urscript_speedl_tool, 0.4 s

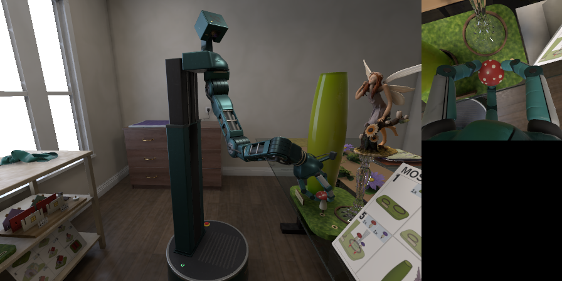R 388 362 633, 50 85 -19, -70 27 -66, 35, tips 0 -31 152, 25 14 152, -16 9 152. Base. Camera 458, -1 24 97, 100 2 0

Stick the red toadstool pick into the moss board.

speedl(in_tool([-0.001, 0.003, 0.009, -0.03, -0.04, 0.00]), a=5)
rq_move(220)
set_thumb([0.000, 0.000, 0.000])
set_index([0.000, 0.000, 0.000])
set_middle([0.000, 0.000, 0.000])
set_base([0.000, 0.000, 0.000])
